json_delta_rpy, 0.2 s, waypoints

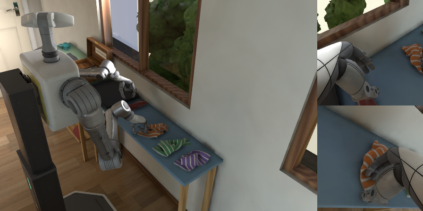R 489 -13 16, 0 -1 -100, 93 -37 0, 35, tips 14 25 135, 26 77 135, 7 77 135, -11 44 71. L 543 190 152, -9 -33 -94, -97 26 0, 40, tips 14 -23 134, 26 -79 135, 7 -79 135, -11 -44 71. Base. Camera -283 -1148 1137, 52 65 -56, 79 -61 3

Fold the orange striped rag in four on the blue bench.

{"right": {"position": {"x": 4.0, "y": -2.2, "z": -2.6}, "rotation": {"roll": -0.1, "pitch": 0.1, "yaw": 0.0}, "grip": 0.20, "thumb": {"thumb_x": 1.0, "thumb_y": 8.0, "thumb_z": -0.7}, "index": {"index_x": 0.0, "index_y": -7.5, "index_z": 0.0}, "middle": {"middle_x": 0.0, "middle_y": -7.5, "middle_z": 0.0}, "ring": {"ring_x": 0.0, "ring_y": 0.0, "ring_z": 0.1}}, "left": {"position": {"x": 0.2, "y": 0.0, "z": 0.0}, "grip": 0.39, "thumb": {"thumb_x": -0.2, "thumb_y": 0.5, "thumb_z": 0.0}, "index": {"index_x": 0.2, "index_y": -0.3, "index_z": 0.5}, "middle": {"middle_x": 0.0, "middle_y": -0.1, "middle_z": 0.0}, "ring": {"ring_x": 0.0, "ring_y": 0.0, "ring_z": -0.8}}, "base": {"forward": 0.0, "left": 0.2, "turn_left": 0.0}}
